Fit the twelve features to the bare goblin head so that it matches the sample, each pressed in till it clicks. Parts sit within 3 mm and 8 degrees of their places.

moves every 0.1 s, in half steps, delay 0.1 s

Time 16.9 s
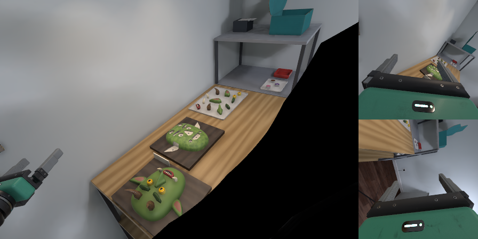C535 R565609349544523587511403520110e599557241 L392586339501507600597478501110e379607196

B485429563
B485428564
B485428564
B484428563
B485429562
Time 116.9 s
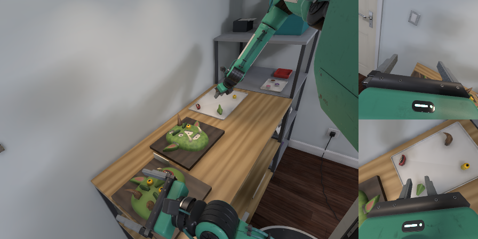C535 R541647515467579552585500553035e610526484 L455605319410507543540478589110e580626246

R583524588501524498500
R579526583500524500500
R579532580500524500500
R567534569500520500500
R555536554501516498500
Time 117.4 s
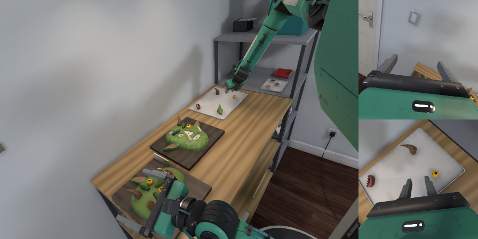C535 R562654540480579558595501532035e609529484 L455605319410507543540478589110e580626246

R537532535501512498500
R522530517
R512520508500504500500
hold
hold
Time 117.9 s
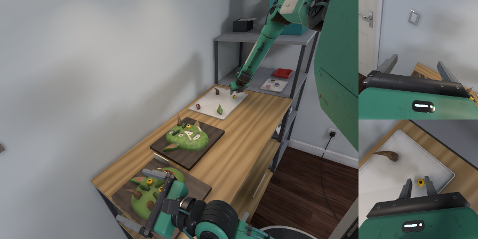C535 R571663549486579559597501523035e607537484 L455605319410507543540478589110e580626246

R502498497
hold
hold
hold
R504504498
R506512499503500499500
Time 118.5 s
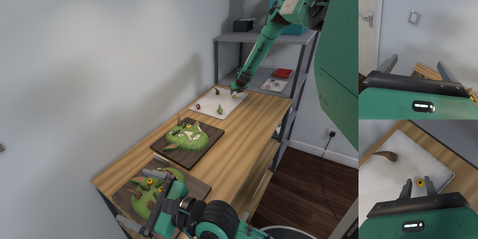C535 R571663549486579560597501522035e607538484 L455605319410507543540478589110e580626246

R506518499
R504516501
R503510499
R502508497
hold
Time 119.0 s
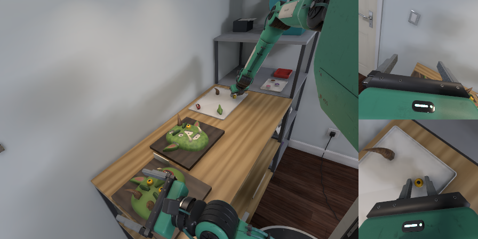C535 R572668550486578560597500523035e605542483 L455605319410507543540478589110e580626246

R501500498
hold
R501498498500500500465
hold
hold
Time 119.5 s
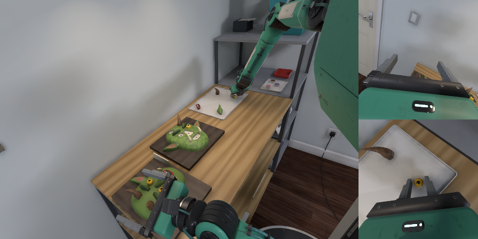C535 R572669550486578560597500523026e605543483 L455605319410507543540478589110e580626246

hold
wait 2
R495480489
R486464478500496500500
R468454461500492500500
R450452442500490500500
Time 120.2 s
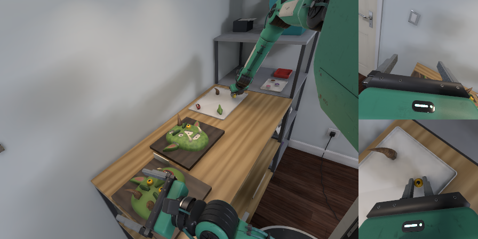C535 R571665548486578560597500524024e606539484 L455605319410507543540478589110e580626246

R436454427500488500500
R426456413500486500500
R422460411502484501500
R420464407499484502500
R419468409499484502500
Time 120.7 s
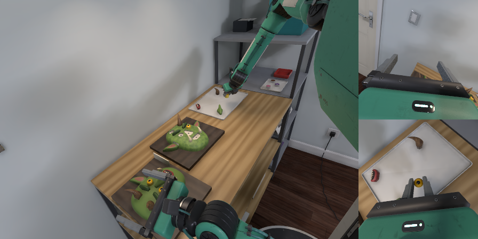C535 R553654528479578558594499535024e608530484 L455605319410507543540478589110e580626246

R419470406500484500500
R420474407500484500500
R420476407500484500500
R421478406500484500500
R420480405500484500500e464536500
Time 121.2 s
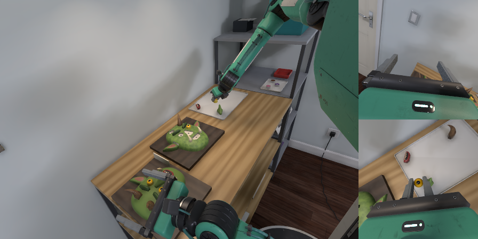C535 R530647502471579554587499549024e606534484 L455605319410507543540478589110e580626246

R418482403501484503500e458540498
R415482404501484503500e453548495
R420488405500484500500
R420490405500482500500
R420494405500484500500
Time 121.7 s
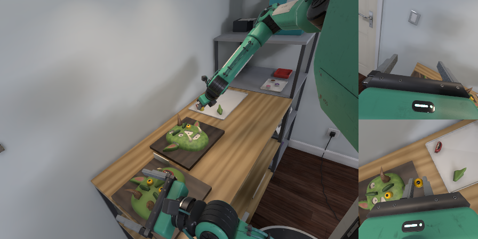C535 R507643476463579549579499561024e594546483 L455605319410507543540478589110e580626246

R421500403500484500500
R421506406500484500500
R427512412501486503500
R440522428501488503500
R456530444500490500500
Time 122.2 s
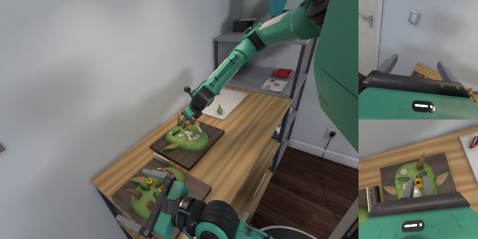C535 R485645451456579543569499572024e577562477 L455605319410507543540478589110e580626246

R475532466500494500500
R489528481
R500516493
hold
hold
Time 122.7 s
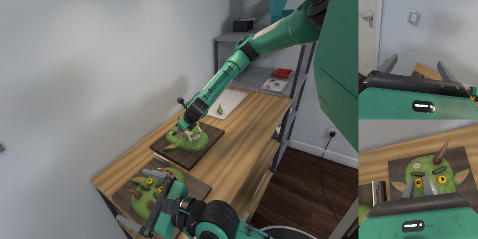C535 R478653443454579541566499576024e569570471 L455605319410507543540478589110e580626246

hold
R499500497500498500500
R499506497
R501510498
R501510498
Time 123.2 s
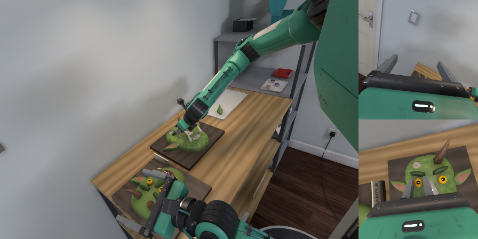C535 R477654443454579540565499576024e569570471 L455605319410507543540478589110e580626246

R501510498
R503510499
hold
R502500497
hold
hold
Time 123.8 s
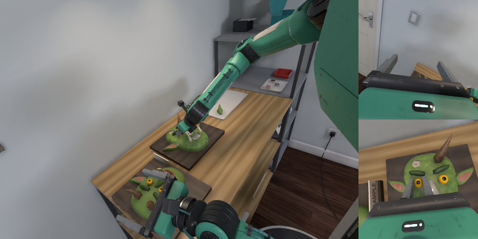C535 R478656443454579541565499576024e569572470 L455605319410507543540478589110e580626246

R501506498
R501512498
R501514498
R501518498
hold
hold
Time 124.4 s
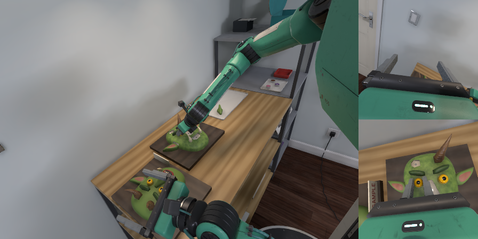C535 R478657443453578541565499576024e569572470 L455605319410507543540478589110e580626247

R501508498
R501502498
R501496498
R501494498
R499492497
hold
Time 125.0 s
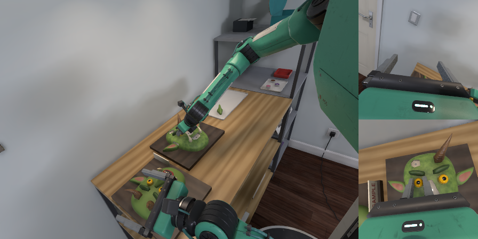C535 R478657443454579540565499576024e569572470 L455605319410507543540478589110e580626247

R499492497500500500500
hold
hold
R499492497502500501510
R499492497502500501507
hold
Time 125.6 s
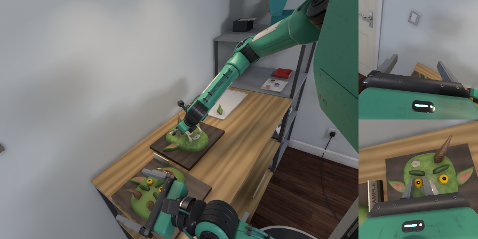C535 R478657443454579540565499576025e569572470 L455605319410507543540478589110e580626246

R504498498
R503496499
R505482503
R507466512498504499500
R512456532498508496500
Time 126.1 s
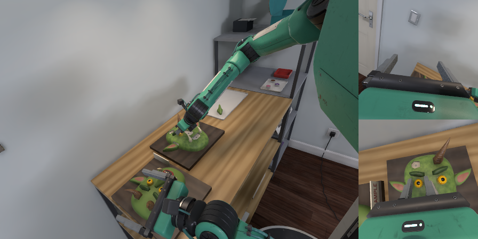C535 R478653444454579541565499576031e569571471 L455605319410507543540478589110e580626246

R521454555496514495500
R530462581494520494500
R535474598493522493504
R536486607492524494500
R538494608492526494500
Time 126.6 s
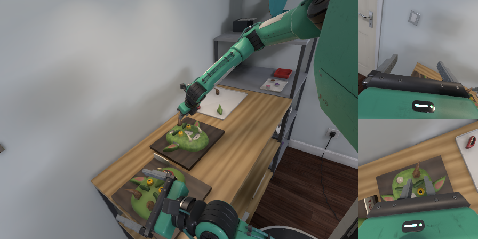C535 R485644465466584543577499564035e577560478 L455605319410507543540478589110e580626246

R536502607490526493500
R536508607490526493500
R538514608492526494500
R537516605492526494500e507484504
R537522605489526495500
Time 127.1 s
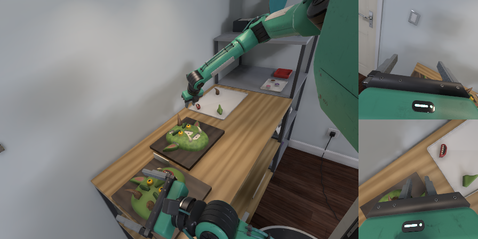C535 R495647495481589541590499543035e585552481 L455605319410507543540478589110e580626246

R535526601491526496500
R536534597492524497500
R531538586492520497500
R526538568494516498500
R520538552496514499500
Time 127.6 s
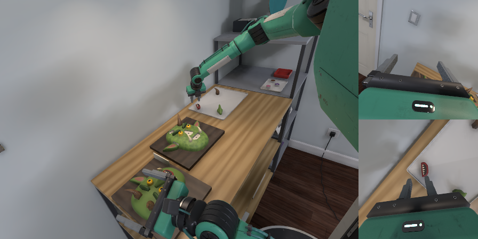C535 R504656522493593536598499522035e584554480 L455605319410507543540478589110e580626246

R511534529497508501500
R507526512500504500500
R503514502
hold
hold
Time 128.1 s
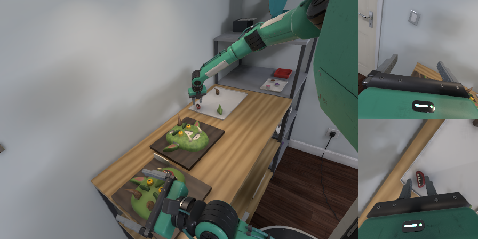C535 R506664528495594534599500516035e580560478 L455605319410507543540478589110e580626246

R507498500
R509502504
R508506503500502500500
R504510501
R503514499
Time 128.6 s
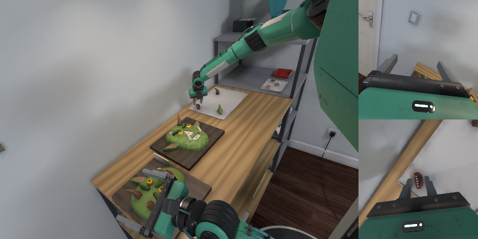C535 R507665529495594534599500515035e580560478 L455605319410507543540478589110e580626246

R503514499
R504510498
R502508497
hold
R501500498
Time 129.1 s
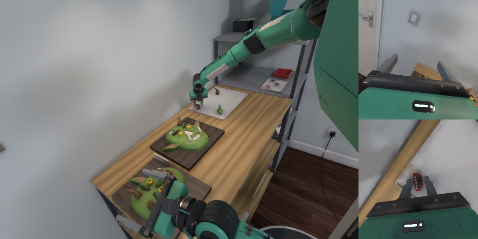C535 R508669529495594534599500515035e578563476 L455605319410507543540478589110e580626246

hold
R502496497500500500465
R502496497
hold
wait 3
R501482488500502500500
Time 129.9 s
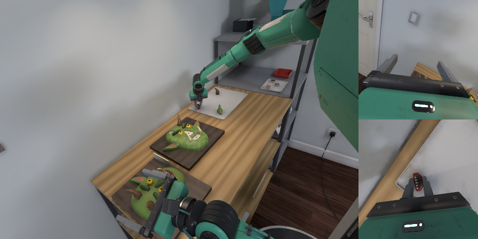C535 R508669529495594534599500515024e578563476 L455605319410507543540478589110e580626246

R501466474500506500500
R499452451500512500500
R495446429500518500500
R492444408500524500500
R492444393500528500500
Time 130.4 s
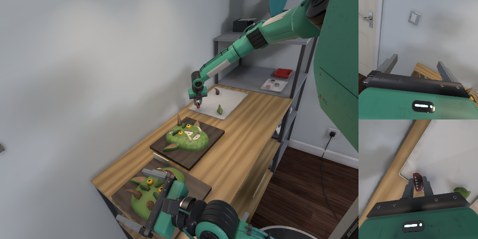C535 R507660519498594535600500507024e582557479 L455605319410507543540478589110e580626246

R494446387498530499500e497482505
R493450386498530499500
R492452383501532498500
R492458383499532497500
R491464378498532499500
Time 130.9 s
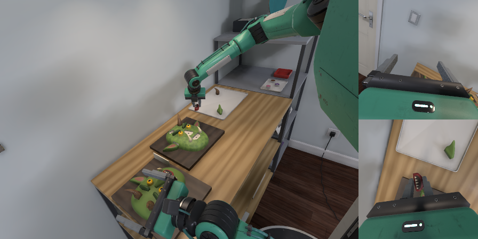C535 R505647489507594535598500479024e582553480 L455605319410507543540478589110e580626246

R492470376500532500500
R492476376500532500500
R490484375498534499500e446536476
R493500379498532499500e441540470
R494518387501528498500
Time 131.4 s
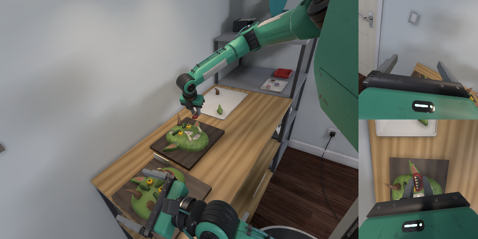C535 R502640456517594530587500450024e572560476 L455605319410507543540478589110e580626246

R496536413500522500500
R498548443500516500500
R500544471
R501532488
R501518496
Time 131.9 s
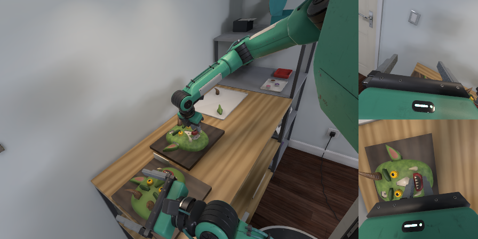C535 R500650437523593528576500436024e563572468 L455605319410507543540478589110e580626247

hold
hold
R501496498500502500500
hold
hold
